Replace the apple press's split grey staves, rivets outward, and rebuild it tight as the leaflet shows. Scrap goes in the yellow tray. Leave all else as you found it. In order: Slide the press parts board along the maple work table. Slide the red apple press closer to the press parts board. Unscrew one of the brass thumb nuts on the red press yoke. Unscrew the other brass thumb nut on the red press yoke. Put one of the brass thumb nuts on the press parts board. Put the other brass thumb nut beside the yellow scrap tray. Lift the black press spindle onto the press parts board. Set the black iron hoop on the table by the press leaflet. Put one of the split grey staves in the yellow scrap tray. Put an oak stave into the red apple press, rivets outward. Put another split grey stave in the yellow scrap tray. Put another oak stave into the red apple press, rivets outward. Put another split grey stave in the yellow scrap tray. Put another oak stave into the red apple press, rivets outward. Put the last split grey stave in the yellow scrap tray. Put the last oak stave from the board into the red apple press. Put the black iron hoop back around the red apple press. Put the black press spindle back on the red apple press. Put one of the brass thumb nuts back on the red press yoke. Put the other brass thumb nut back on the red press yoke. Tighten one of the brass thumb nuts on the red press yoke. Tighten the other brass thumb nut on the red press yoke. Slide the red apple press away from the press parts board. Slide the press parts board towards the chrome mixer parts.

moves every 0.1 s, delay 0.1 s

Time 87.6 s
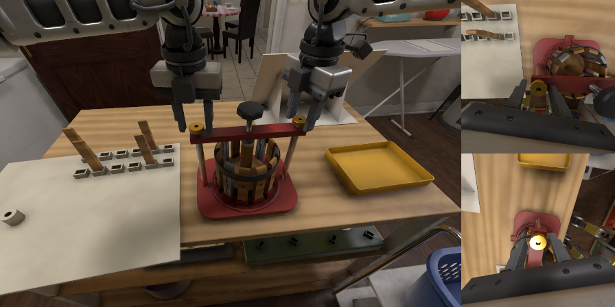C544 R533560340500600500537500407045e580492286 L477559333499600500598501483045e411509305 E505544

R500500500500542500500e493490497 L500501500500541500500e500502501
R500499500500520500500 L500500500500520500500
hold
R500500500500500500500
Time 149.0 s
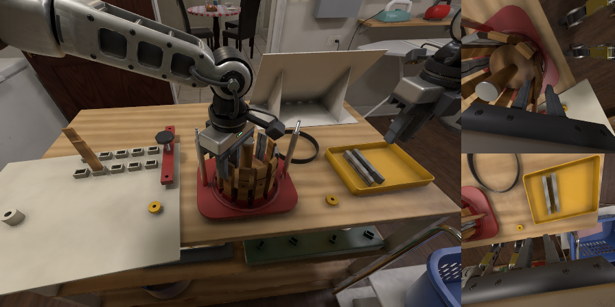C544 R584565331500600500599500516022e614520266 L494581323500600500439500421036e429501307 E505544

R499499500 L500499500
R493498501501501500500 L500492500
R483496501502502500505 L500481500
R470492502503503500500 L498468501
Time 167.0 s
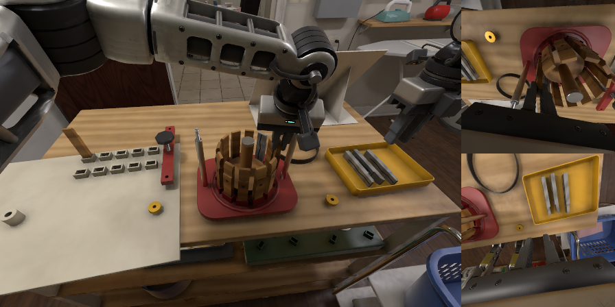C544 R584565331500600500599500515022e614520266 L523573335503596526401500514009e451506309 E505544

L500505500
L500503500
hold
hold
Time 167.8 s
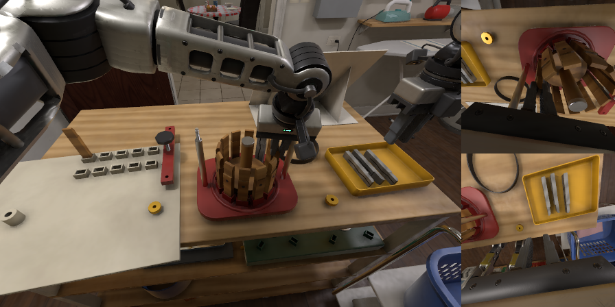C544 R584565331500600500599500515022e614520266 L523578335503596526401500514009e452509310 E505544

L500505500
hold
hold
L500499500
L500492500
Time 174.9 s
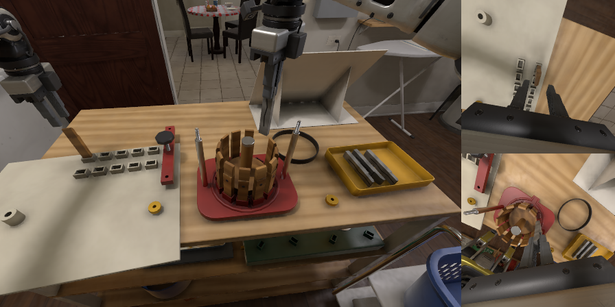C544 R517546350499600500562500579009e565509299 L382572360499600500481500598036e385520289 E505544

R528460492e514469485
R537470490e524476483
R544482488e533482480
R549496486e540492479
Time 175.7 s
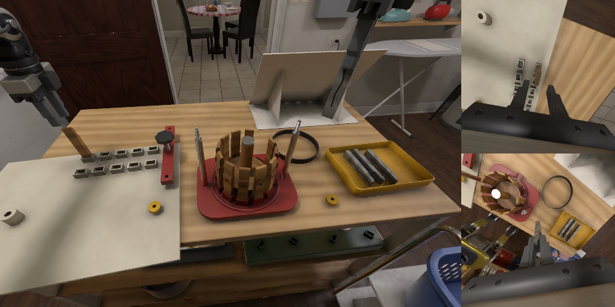C544 R551531340499600501562500579009e591497283 L381572360499600499481500598036e385520289 E505544

R551522486
R551523486500501500500
R550522486502503502500
R549522487505507505500e531518463
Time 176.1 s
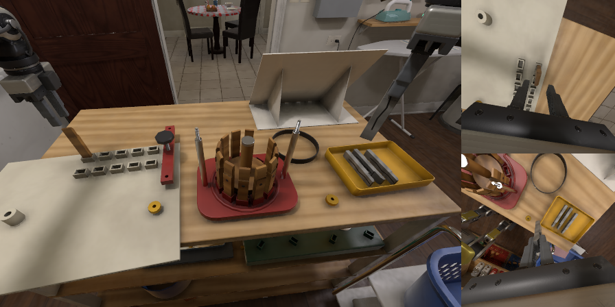C544 R574541334499600501562500578009e607505272 L381572360499600500481500598036e385520289 E505544

R549522487507510508500e529519458
R548522488510513510500e526524456
R548521489511515511500e522527454
R549520490512515510500
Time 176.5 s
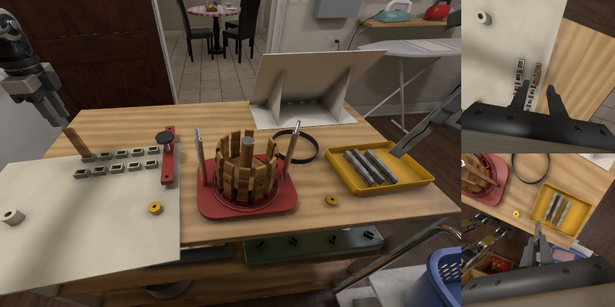C544 R596551328489599512573500568009e619514254 L381572360499600499481500598036e385520289 E505544

R549521491513515509500
R544521496514516508500
R536521505514516508500
R520522523515515507500
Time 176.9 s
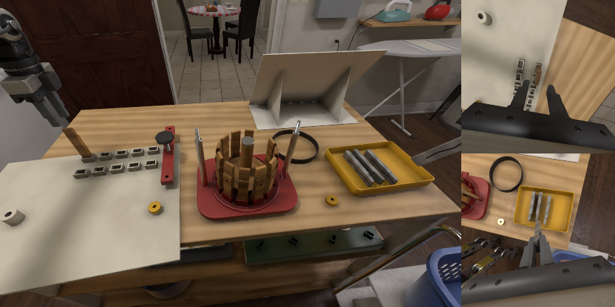C544 R616560325480591535587500549009e625524235 L381572360499600500481500598036e385520289 E505544

R506524540515515506500
R497524549515515505500
R494524549515514504500
R494521538512511503500
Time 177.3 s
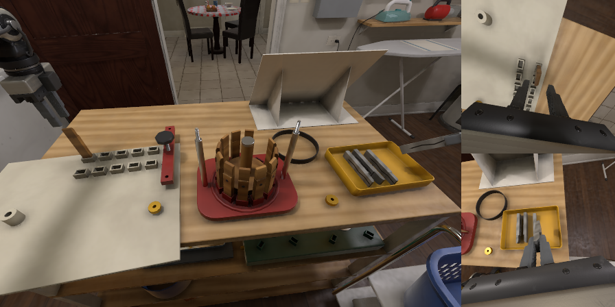C544 R622571339483579559596500528009e625527235 L382572360499600500481500598036e385520289 E505544

R495517525508507502500
R497511513504504501500
R498506505
R499502501
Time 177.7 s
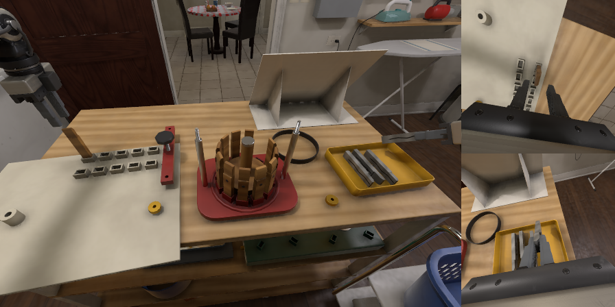C544 R620578351488570570599501516009e624528242 L381572360499600500481500598036e385520288 E505544

hold
hold
R499506501500500499507
R499513501
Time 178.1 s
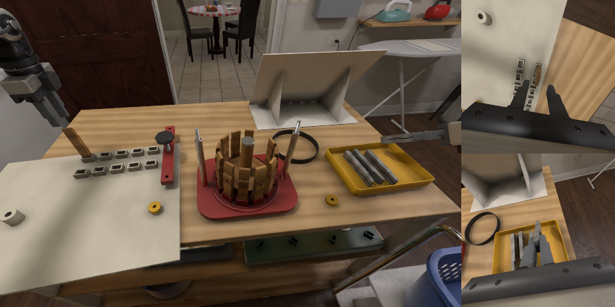C544 R620579352488570570599500516009e624528242 L381572360499600500481500598036e385520289 E505544

R500519501
R500523500e499501506
R500521499
R500518498500501500500
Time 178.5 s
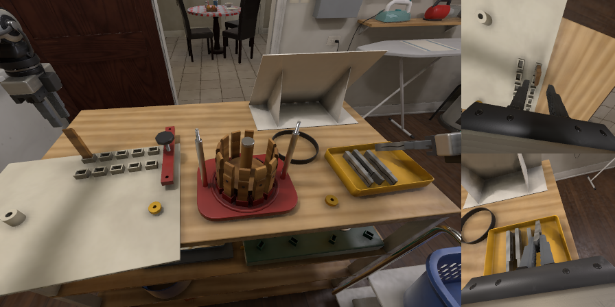C544 R620589352489571570599500516009e624530244 L382573360499600500481500598036e385520289 E505544

R501519493
R502520489
R502523486499500500507
R502524487
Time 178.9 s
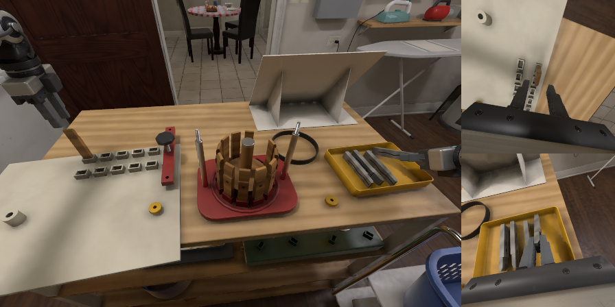C544 R620596349489570571599500515010e624532243 L382573360499600500481500598036e385520289 E505544

R502524489
R502522491
R501519494
R501514496499500500512
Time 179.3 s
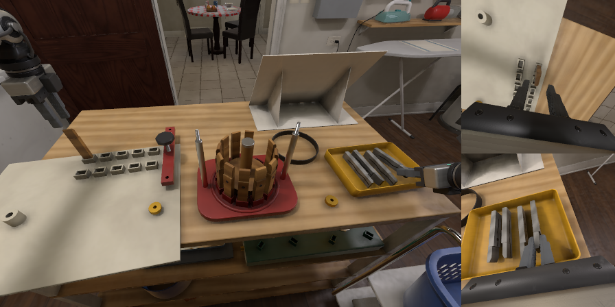C544 R621607344489570570599500515010e624534242 L381573360499600500481500598036e385520289 E505544

R501507498
hold
hold
L500503500
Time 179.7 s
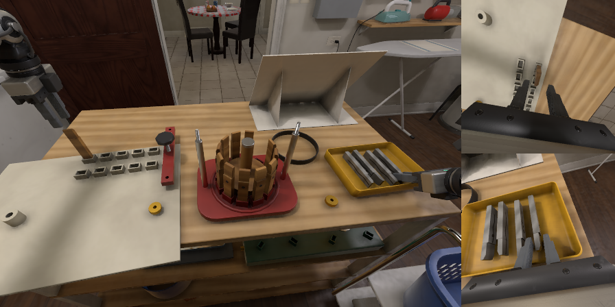C544 R621609343489571570599500515022e624535242 L381573360499600500481500598036e385520289 E505544

L500507500
L500513500
L501517500501500499500
L501519499
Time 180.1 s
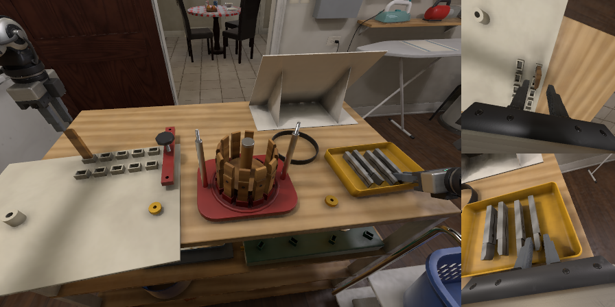C544 R621609343489571570599500515022e624535242 L382577360500600500481500598036e385521289 E505544

L500519499
L500514500
L501509500
hold
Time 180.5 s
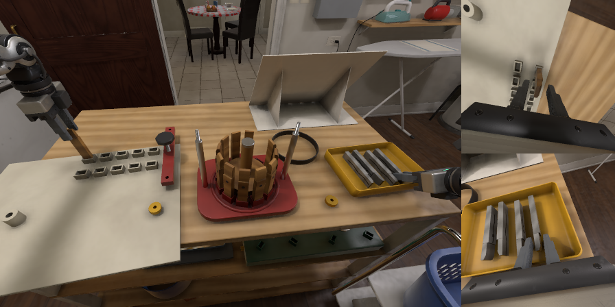C544 R621609343489571570599500515022e624535242 L382584360500600500481500598036e384524288 E505544

L500501500
hold
L500500500500500500464
hold
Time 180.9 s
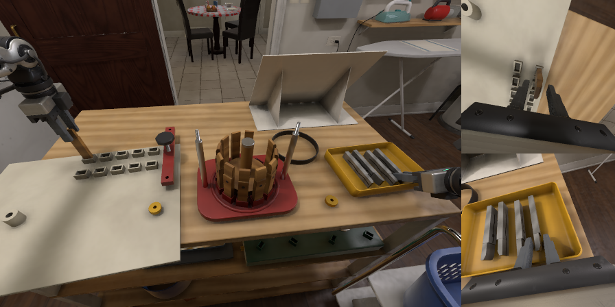C544 R621609343489571570599500515022e624535242 L382585360500600500481500598036e384525288 E505544

hold
hold
hold
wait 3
L500494500
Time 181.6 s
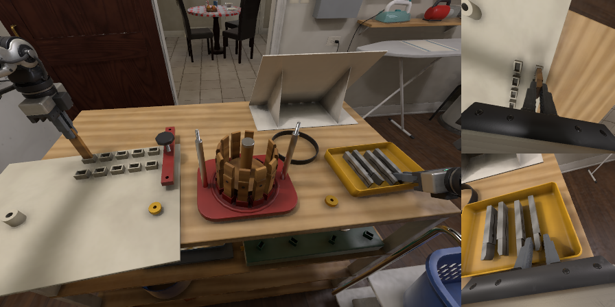C544 R621609343489571570599500515022e624535242 L382585360500600500481500598009e384525288 E505544

L500487500
L500479500
L500475500
L500478500
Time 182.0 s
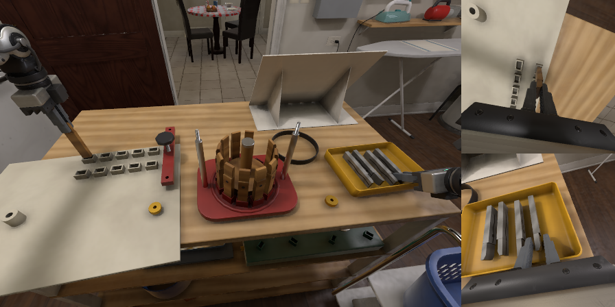C544 R621609343489571570599500515022e624535242 L382578360500600500481500598009e384523288 E505544

L500484501
L500491500
L500497500
hold
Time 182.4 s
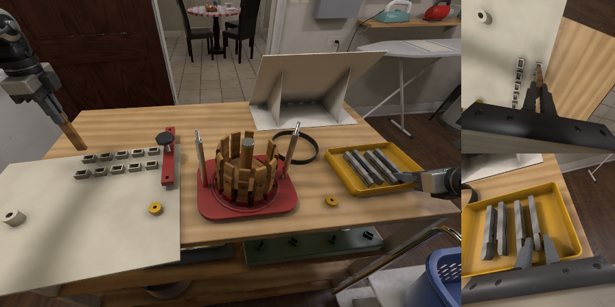C544 R621609343489571570599500515022e624535242 L382572360500600500481500598009e385520288 E505544

hold
R501486494 L509498499500502500500
R502472487 L519495498500504500500
R502467483 L533489497500507500500
